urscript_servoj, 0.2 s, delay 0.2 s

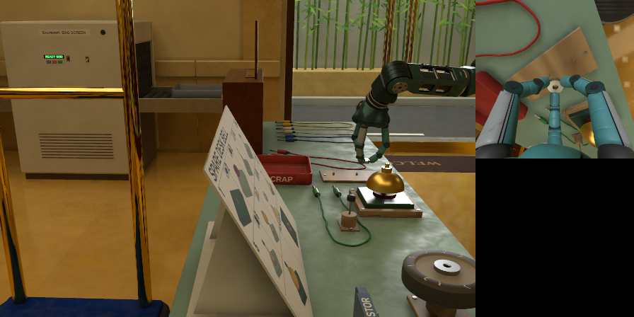R joints 43 29 67 -40 -82 -102, 392 -388 944, 5 -6 -100, 48 88 -3, 22, tips 0 -18 152, 17 10 152, -17 10 152. Torso joints 830. Base. Camera 1582 106 1323, -75 -59 -29, -62 78 0
servoj([0.7503, 0.4980, 1.1752, -0.6920, -1.4333, -1.7805])
rq_move(218)
set_thumb([0.000, -0.018, 0.152])
set_index([0.017, 0.010, 0.152])
set_middle([-0.017, 0.010, 0.152])
set_torso([0.830])
set_base([0.000, 0.000, 0.0000])

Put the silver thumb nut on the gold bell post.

servoj([0.6807, 0.3633, 1.5480, -0.5364, -1.2615, -2.2792])
rq_move(243)
set_thumb([0.000, -0.010, 0.148])
set_index([0.006, 0.004, 0.146])
set_middle([-0.006, 0.004, 0.147])
set_base([0.000, 0.000, 0.0001])
